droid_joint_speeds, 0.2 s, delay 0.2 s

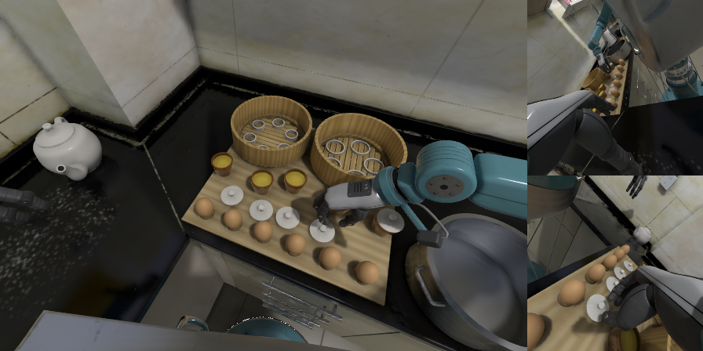R joints 78 55 -91 124 78 -46 -14, 376 -119 73, 0 0 -100, 18 98 -1, 20, tips 15 29 124, 21 64 125, 4 65 125. L joints -32 54 68 127 113 -103 -52, 241 412 211, 1 0 -100, -37 93 0, 96, tips 15 12 123, 21 -106 124, 4 -106 125. Torso joints 289. Base. Head 6 54. Camera 148 8 534, 58 6 -81, 11 -99 0

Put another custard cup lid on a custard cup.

[-0.03, -0.03, -0.01, -0.02, -0.04, 0.02, 0.02, 0.79, 0.000, 0.000, 0.000, 0.000, 0.000, 0.000, 0.000, 0.000, 0.000, 0.00, 0.00, 0.00, -0.01, 0.00, 0.00, -0.01, 0.00, 0.000, 0.000, 0.000, 0.000, 0.000, 0.000, 0.000, 0.000, 0.000, 0.000, 0.000, 0.000, 0.00, 0.00, 0.00]
